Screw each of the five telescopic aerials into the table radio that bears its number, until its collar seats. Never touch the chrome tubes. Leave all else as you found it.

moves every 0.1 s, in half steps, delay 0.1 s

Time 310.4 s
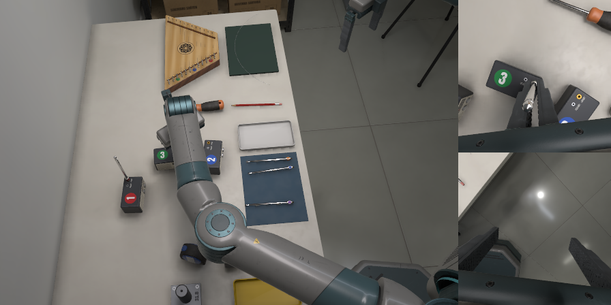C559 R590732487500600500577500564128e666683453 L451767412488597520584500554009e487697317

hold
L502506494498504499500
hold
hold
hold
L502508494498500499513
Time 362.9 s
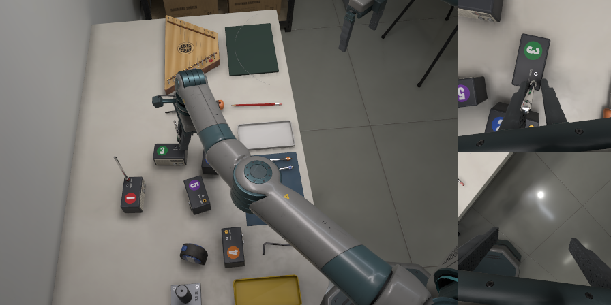C559 R590732487500600500577500564128e666683453 L451767415478597492466500594023e506696344

L503500495
hold
L503500495500500500500
L503500495500508500500
L504504493500534500500
L503508492501564498500e448494441
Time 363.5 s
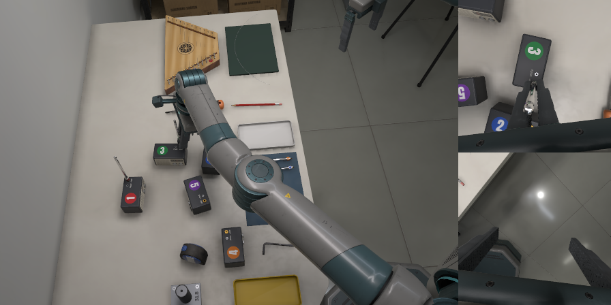C559 R590732487500600500577500564128e666683453 L451767415478597492467500594009e506696344

L502508489501596498500e435492418
L502508489501616498500e436494416
L502508489499628497500
L502508489498632499500
L501508488498630499500
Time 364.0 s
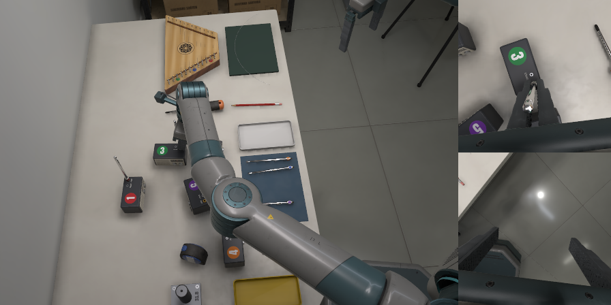C559 R590732487500600500577500564128e666683453 L451767414477597507529500596009e494694328

L499508490498622499500
L499508490498586499500
L501508491498548499500
hold
hold
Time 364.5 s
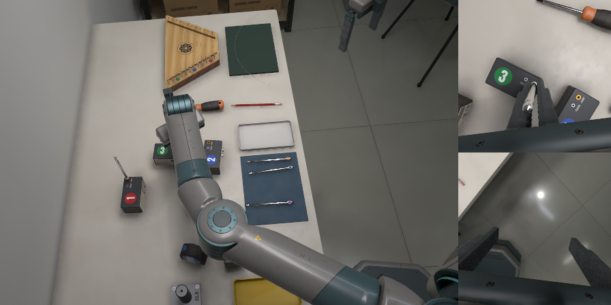C559 R590732487500600500577500564128e666683453 L451767414488597521585500553009e488696319

hold
hold
L501508491498502499513
hold
L501502496
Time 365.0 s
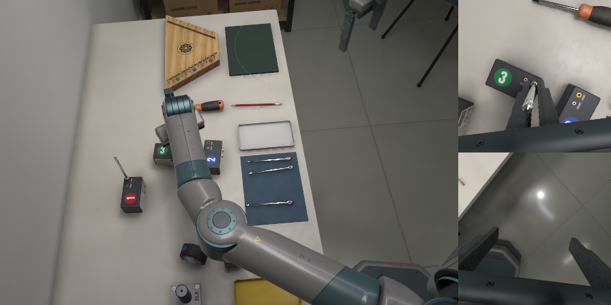C559 R590732487500600500577500564128e665683453 L451768413488597521587500550022e488697318

hold
Re491500499 L503494499500478500500e509492518
L504490501500440500500
L505488503500406500500
L505490503500388500500
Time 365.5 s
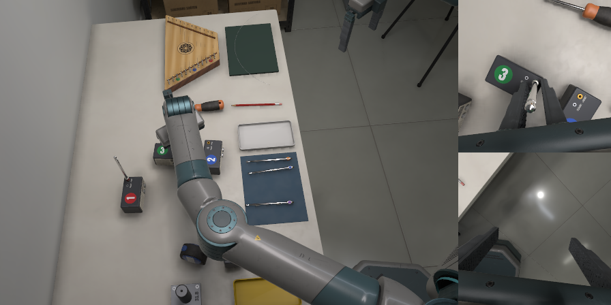C559 R589732487500600500577500564128e666683453 L451768413487597519581500559023e488696319

L505494503500380500500
L503498502499376502500e557498584
L503498502499382502500
L502496501499392502500
L502496501499404502500
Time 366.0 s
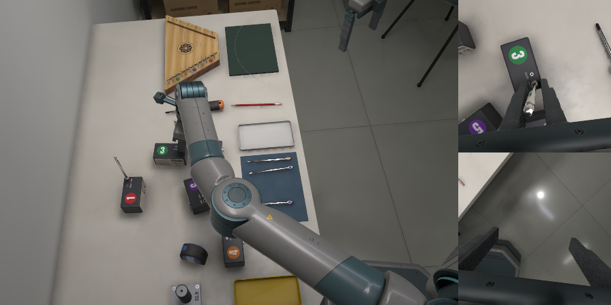C559 R589732487500600500577500564128e666683453 L452767414478597503511500599023e496694332

L503498499499430502500
hold
L503498495
L503498492502496501477
hold
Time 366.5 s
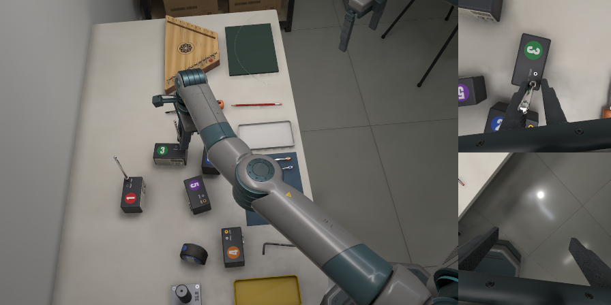C559 R590732487500600500577500564128e666683453 L452767415478597492466500594023e507696345

hold
L502498494500500500500
L503498495500502500500
L503502495500518500500
L504506493500542500500
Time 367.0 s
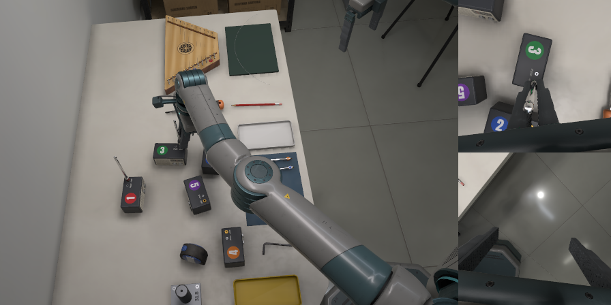C559 R590732487500600500577500564128e666683453 L451767415478597492466500594009e506696344

L503506492500570500500
Re491500499 L502508489498590499500e446494433
L502508489498602499500
L501506488499608497500
L502506489499602497500
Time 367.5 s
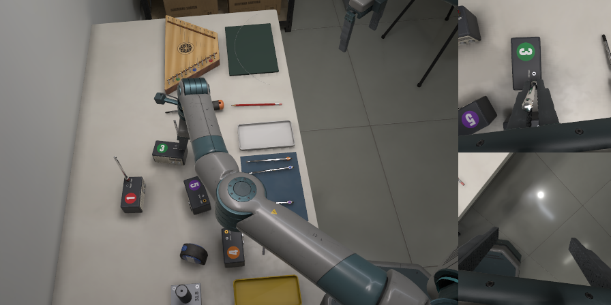C559 R590732487500600500577500564128e666683453 L452767415476597503512500599010e496694332

L501506488498592499500
L499506490498576499500
L501506491498564499500
L500506493498544499500
hold
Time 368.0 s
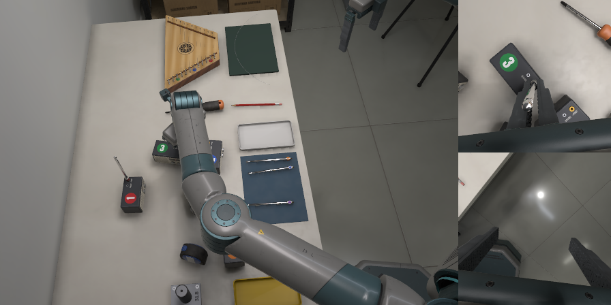C559 R590732487500600500577500564128e666683453 L452768414483597516567500574010e489695321

hold
hold
hold
Re490502501 L501500496e507498512
L499496497498504499500
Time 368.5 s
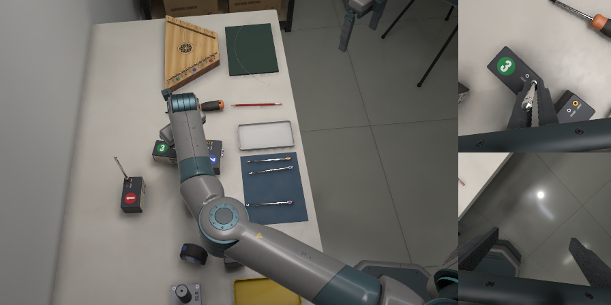C559 R590732487500600500577500564128e666683453 L452768413484597518574500567009e489696320

L499494497498508499500
L498494499500514500500
L498496499502518501500
L501496498502518501500
L502496497
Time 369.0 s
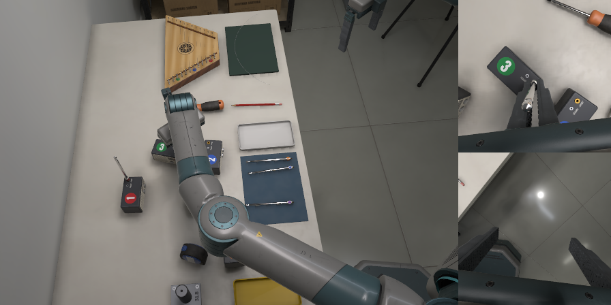C559 R589732487500600500577500564128e666683453 L451768413486597519580500560009e489695320

L502498497
hold
L501498498500502500500
hold
hold
hold
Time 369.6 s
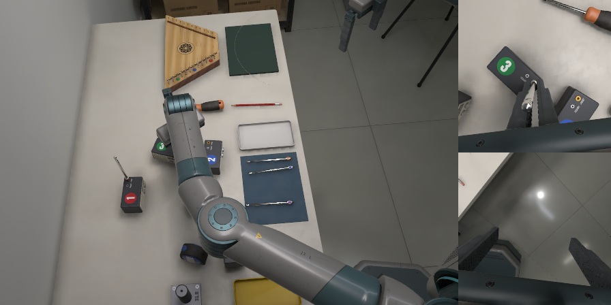C559 R590732487500600500577500564128e666683453 L451768413487597519582500558009e489695320

hold
L501498498500500500515
hold
hold
hold
hold
